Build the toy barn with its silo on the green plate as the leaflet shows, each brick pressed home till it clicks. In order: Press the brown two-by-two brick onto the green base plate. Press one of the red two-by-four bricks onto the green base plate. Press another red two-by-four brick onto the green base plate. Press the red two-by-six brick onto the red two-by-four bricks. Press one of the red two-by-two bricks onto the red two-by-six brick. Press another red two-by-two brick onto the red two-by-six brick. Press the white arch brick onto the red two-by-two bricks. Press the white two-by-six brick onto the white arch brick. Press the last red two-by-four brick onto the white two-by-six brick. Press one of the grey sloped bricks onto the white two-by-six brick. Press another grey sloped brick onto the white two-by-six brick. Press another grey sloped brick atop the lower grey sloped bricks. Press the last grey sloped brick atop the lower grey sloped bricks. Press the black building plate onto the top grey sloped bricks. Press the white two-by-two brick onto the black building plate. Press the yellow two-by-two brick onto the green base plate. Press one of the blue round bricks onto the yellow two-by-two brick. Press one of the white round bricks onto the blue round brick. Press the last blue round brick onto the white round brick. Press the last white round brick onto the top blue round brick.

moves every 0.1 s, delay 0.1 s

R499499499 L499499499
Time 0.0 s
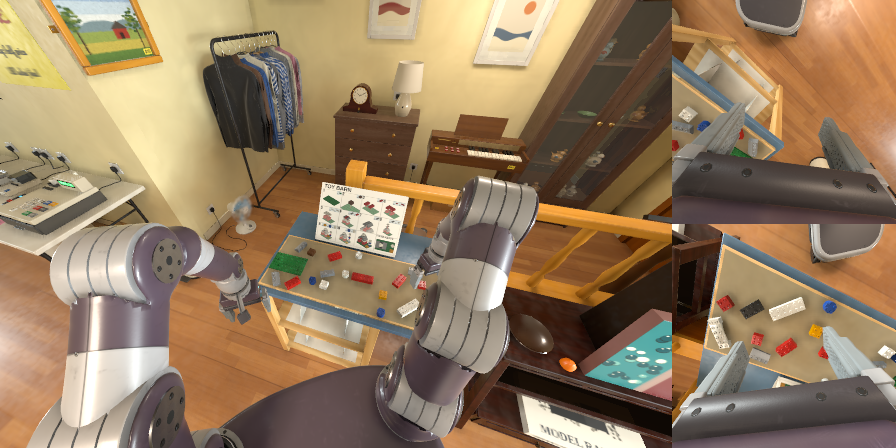C544 R576664350500600499405499469094e557553309 L437667324500600501405500469094e442553284

B501498496
B505494486
B509487473
B514480460
B517474448
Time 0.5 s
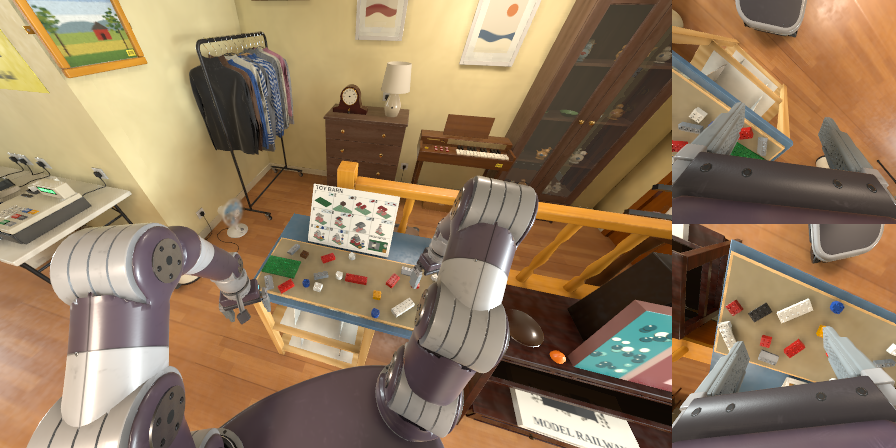C544 R576663351500600499405500469094e559553311 L437667325500600501405500469094e444553286

B520470437
B522466429
B524463424
R501499498 L501499498 B525462422
R501499498 B525462422
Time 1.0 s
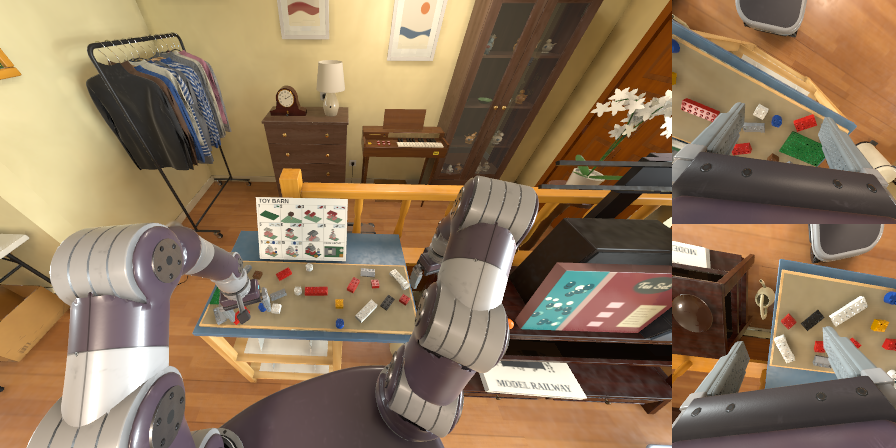C544 R576664350500600499405499469094e558553309 L437667324500600500405500469094e443553284

B523463426
B522466431
B519471440
B516476450
B512482462
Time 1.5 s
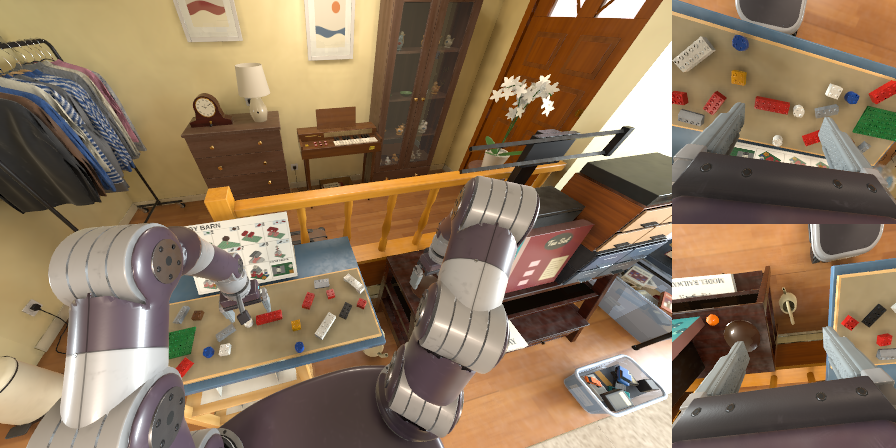C544 R576664350499600499405499469094e554553308 L436667324499600500405500469094e440552281

B508489476
B504495489
hold
hold
hold
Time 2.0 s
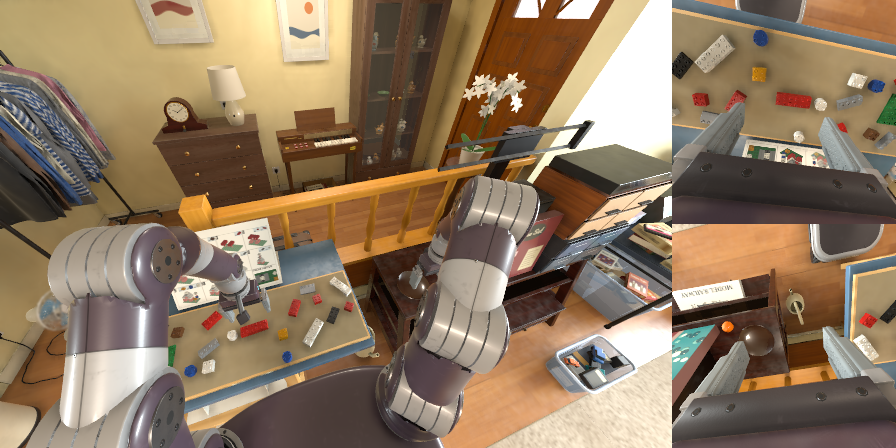C544 R576664350499600499405499469094e557552309 L436667324500600501405500469094e442553284

hold
hold
hold
hold
hold
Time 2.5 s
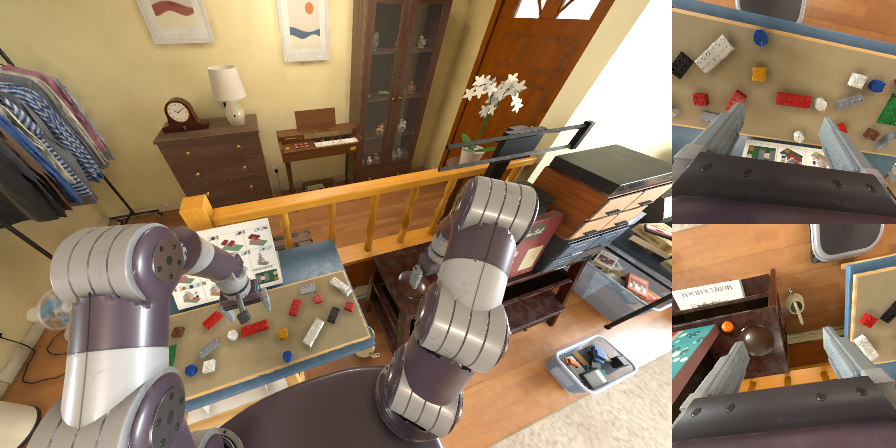C544 R576664350499600499405499469094e557553309 L437667324500600500405500469094e442553284

R499501499 L499502499
R500508499e500509500 L500508499e500509500
R500516499e500518500 L500516499e500518499
R499523499e500523500 L500523499e500523500
R499525499e501524502 L499526499e499524503
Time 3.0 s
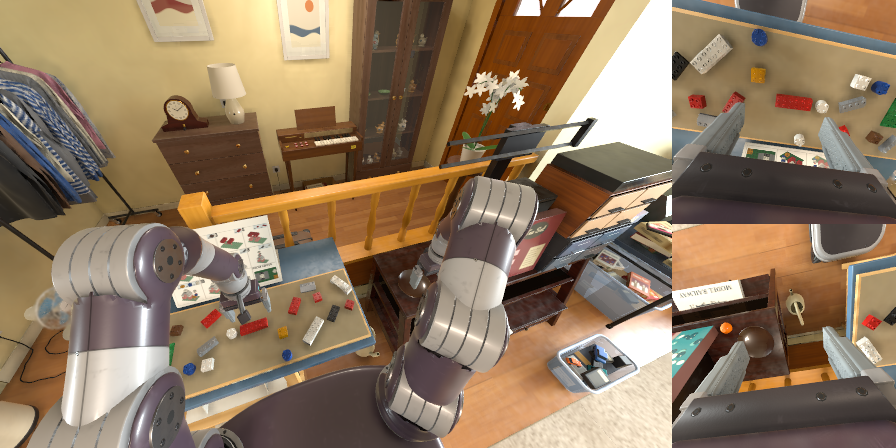C544 R576664351499600499405499469094e557553310 L437667325500600501405500469094e442553285

R499524498e501524502 L499525498e500524503
R500521498e500522500 L499521498e500522500
R500514499e499519497 L500515498e501518496
R500506499e498511497 Le501511496
hold
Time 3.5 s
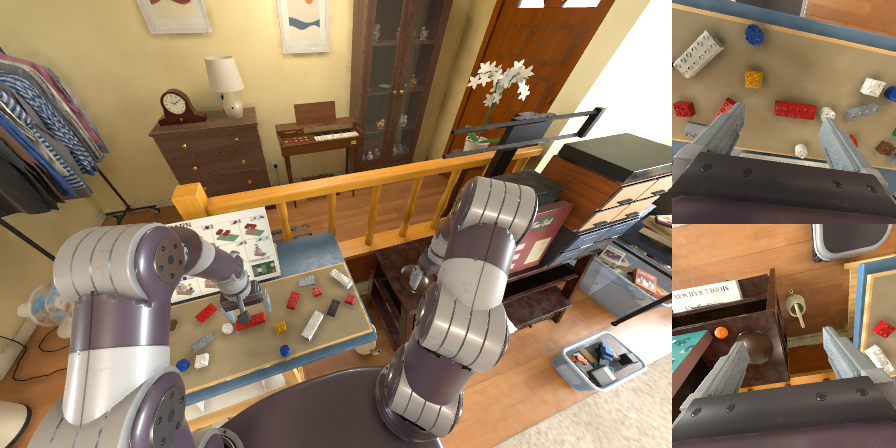C544 R576664350499600499405499469094e557552310 L437667324500600500405500469094e442552285

hold
hold
R499500499
L497500499500500500460
L487502499500501500460
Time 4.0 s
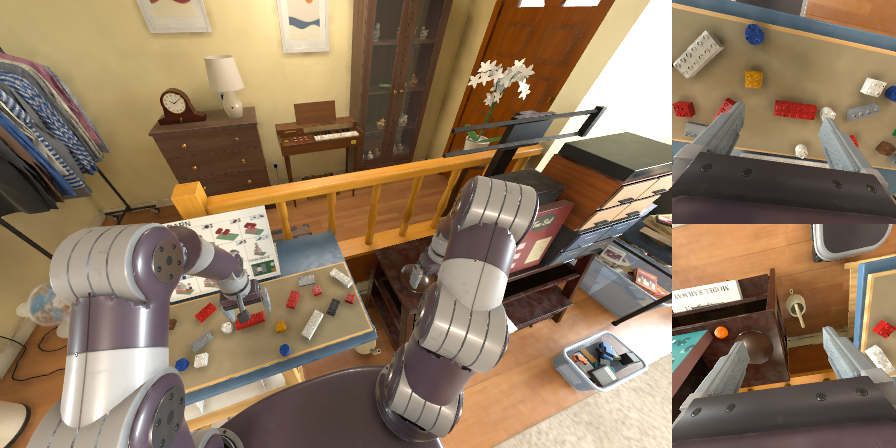C544 R576664350499600499405499469094e557553309 L437667324500600500405500469094e443553284

L475505500500501500460
L460509500500502500482
L449512501500503500500
L443514501500504500500
L440514501501505500500
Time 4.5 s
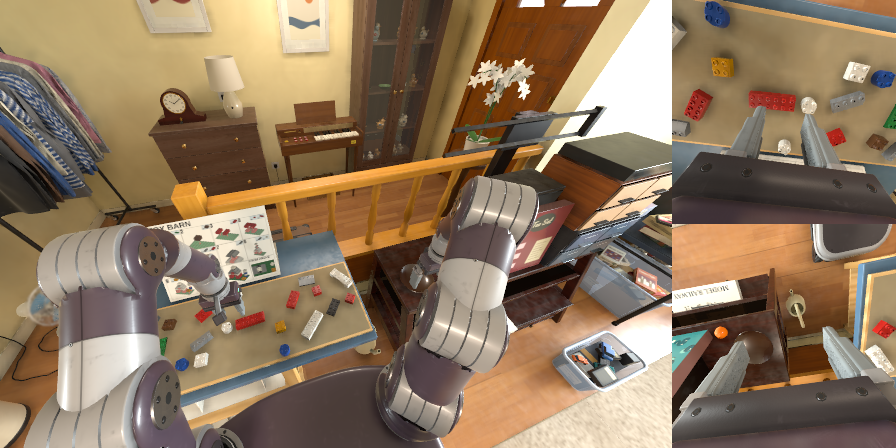C544 R576664350499600499405499469094e557553309 L416672325501600500404501474046e430558288

L440514500501505501500
L440514500500505501500
L440514501500505501500
L441514502500505501500
L440515501500505501500
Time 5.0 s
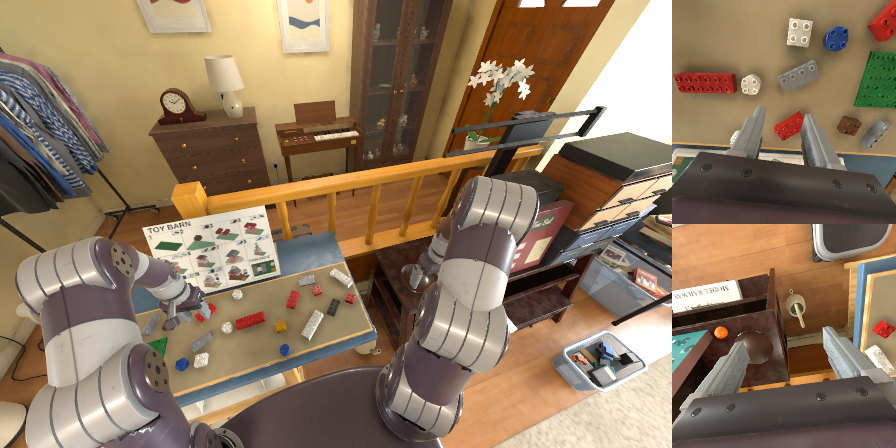C544 R576664350499600499405499469094e557553309 L385679325501600500402501482046e411569289

L441515501500504501500
L443515501501504501500
L447516501501504502500
L459518500
L474517500
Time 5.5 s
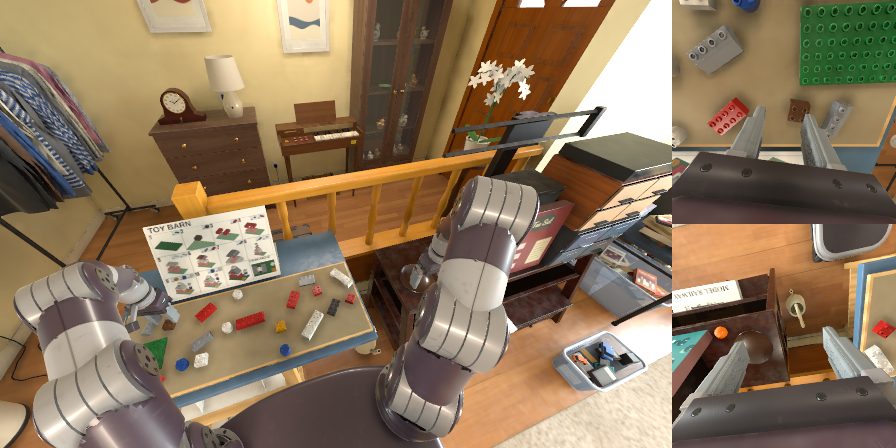C544 R576664350500600499405499469094e558553309 L358688325501600500401501489046e396586289

L487510500500500501500
L496503500
hold
hold
hold
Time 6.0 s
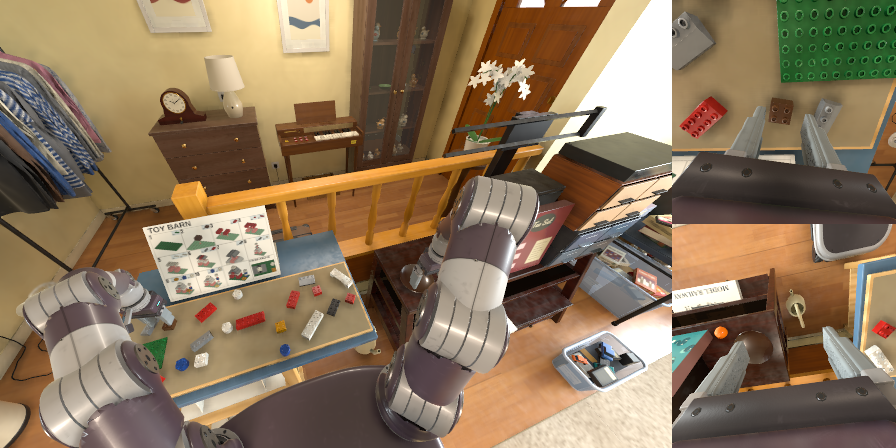C544 R576664350500600499405499469094e558553309 L354691326500600500401500489046e394589290

hold
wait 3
L502505502500499500500
L504512504
L503517503500499500500
L501516501
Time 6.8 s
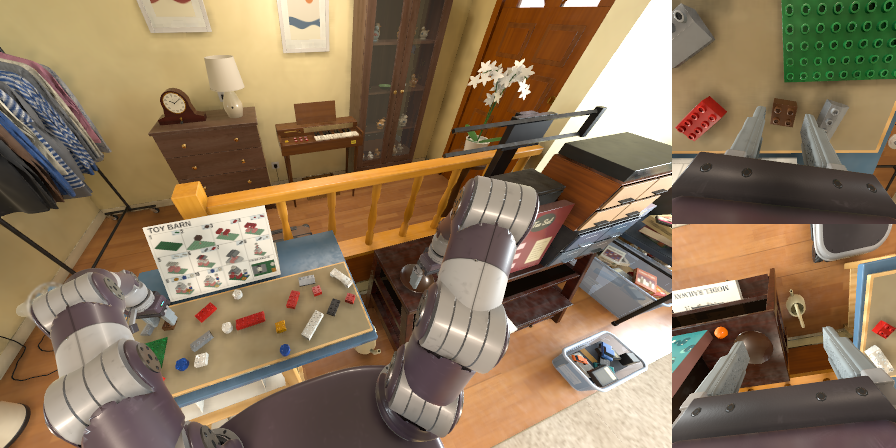C544 R576664350500600499405499469094e558553309 L355695327500600500401500488046e394593291

L501512499
L501507499
hold
hold
hold
L500499499500500500460
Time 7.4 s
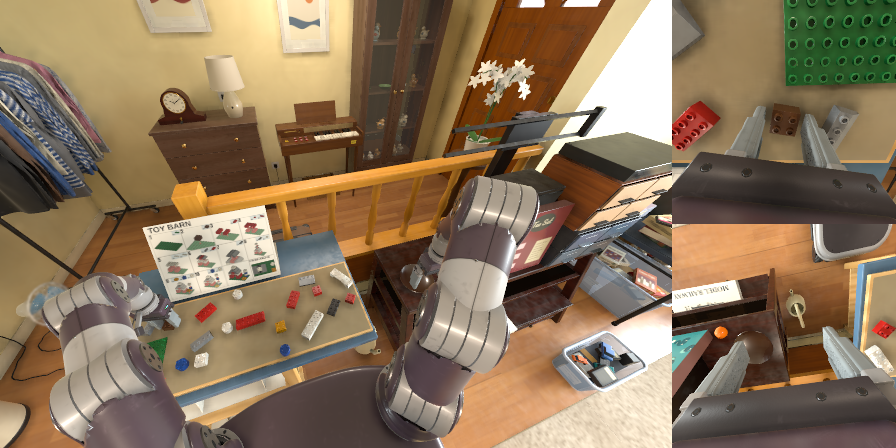C544 R576664350500600499405499469094e558553309 L355699327500600500401500488046e393596292

L500499499500500500460
L500499499500500500460
L501499499501500500490
L501499499501500500490
L500499499500500500490
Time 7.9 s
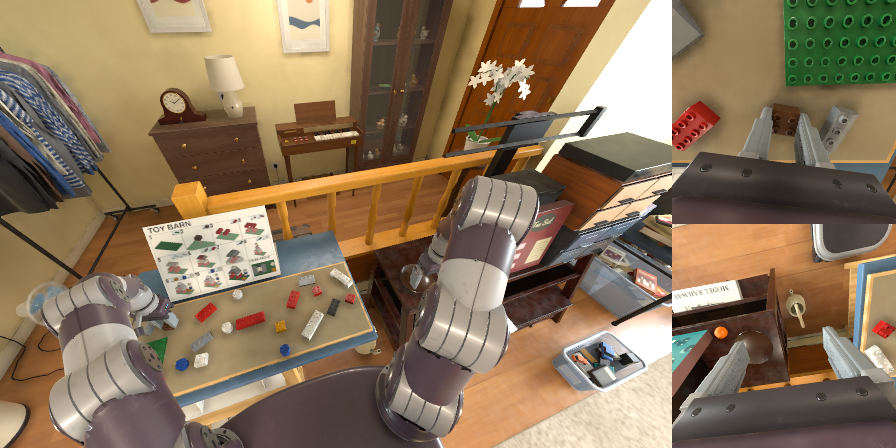C544 R576664350500600499405499469094e558553309 L355699327500600500401500488030e393596291

L500493498
L500483495
L498475483500497500500
L497475466500493500500
L495482452500489500500
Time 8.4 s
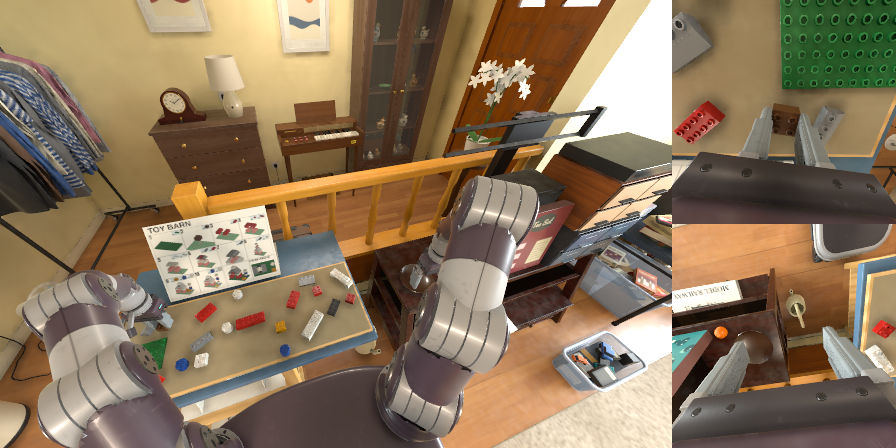C544 R576664350500600499405499469094e558553309 L354691320500600501401500483030e394586287

L494491444499487500500
L494501448499489499500
L496509458499492499500
L498512473
L499509488
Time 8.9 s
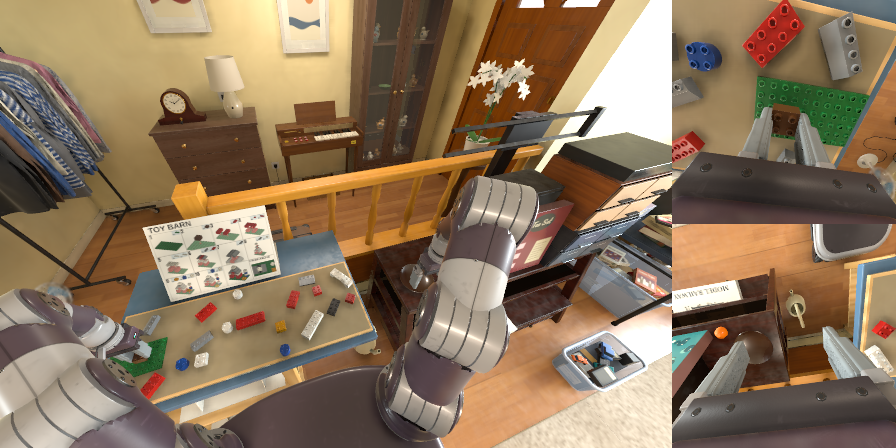C544 R576664351500600499405499469094e558553310 L352692298501600500405501467030e390581276

L500505496
L501501499
hold
hold
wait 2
L500501501500499500500
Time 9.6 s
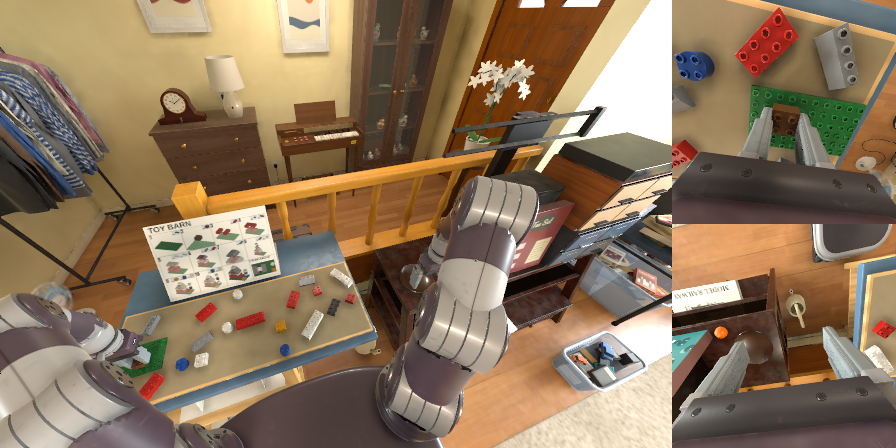C544 R576664350500600499405499469094e558553310 L352693297500600500405500468030e389582275

L500503503
L500505502
L500505501
L500505499
L500505499
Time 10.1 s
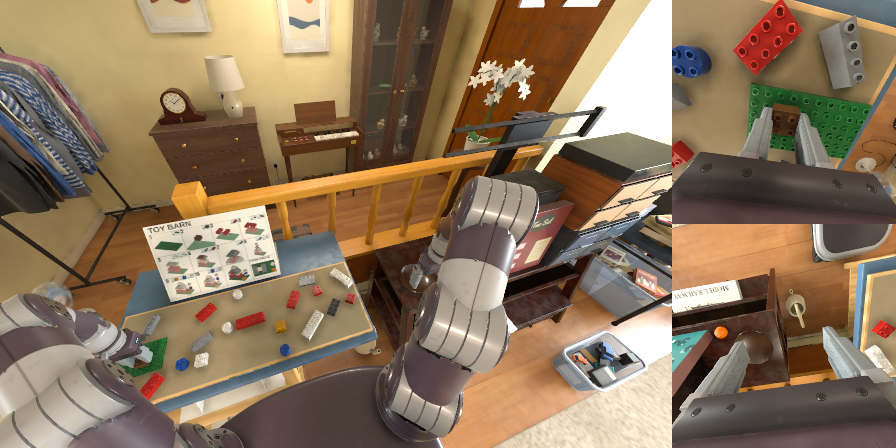C544 R576664350500600499405499469094e558553310 L352696298501600500406500467030e389584276

L500506499501500501500
L501506499
L501508499
L501508499
L501508499
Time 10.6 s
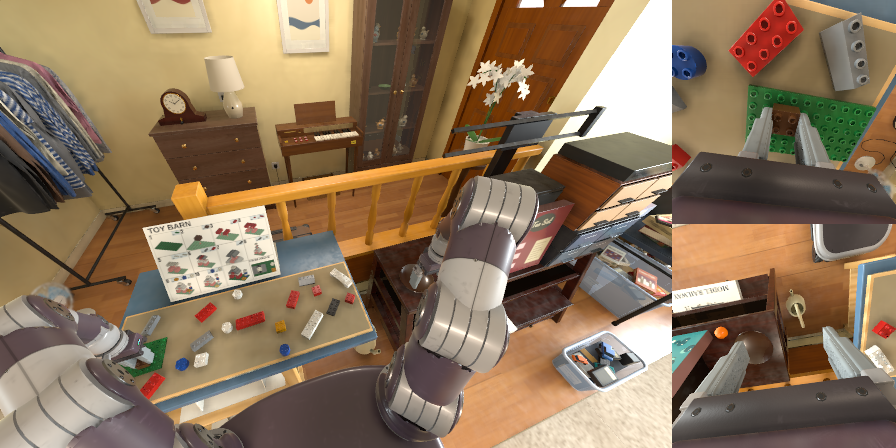C544 R576664351499600499405499469094e557553310 L351698298500600500406500467030e387585277

L501507499
L501504499
L501501499
L501500499
hold
hold
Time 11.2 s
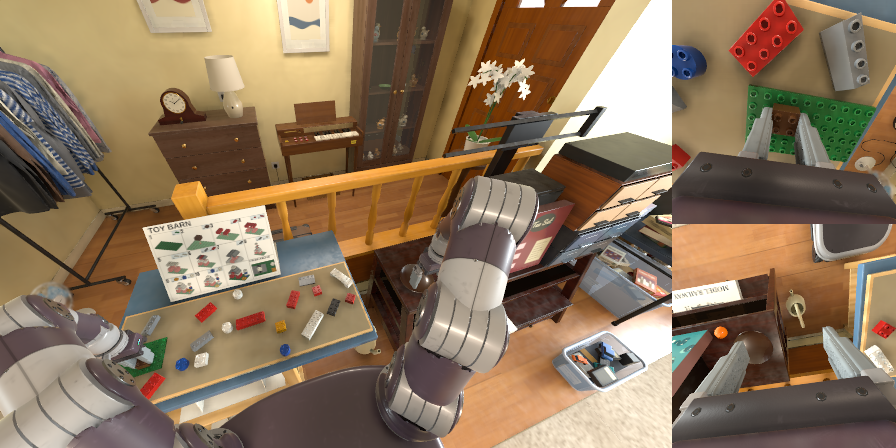C544 R576664351500600499405499469094e558553310 L352697298500600500406500467030e388585276

L501499499501500500540
L501498499501500500540
L500495500500500500533
L501490499500499500500
L504484495500495500500
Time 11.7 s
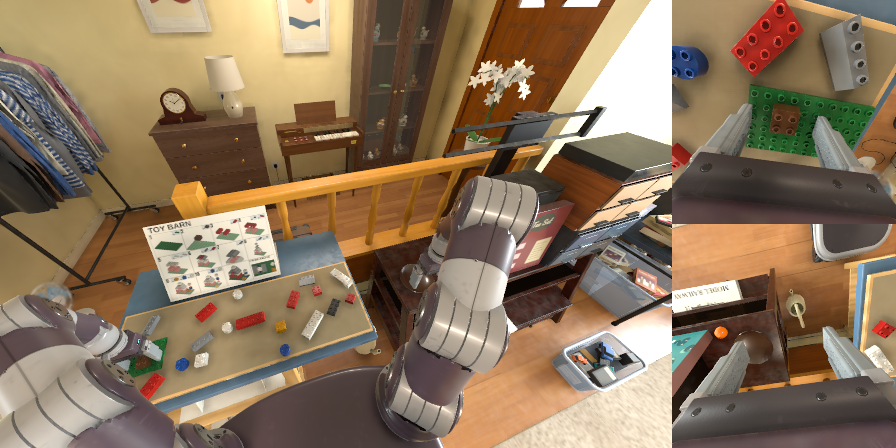C544 R576664350500600499405499469094e558553309 L352696298500600501406500466078e389583276

L508479490500489500500
L513482485500480500500
L516487481499472500500
L517493480499468500500
L516496480499467499500
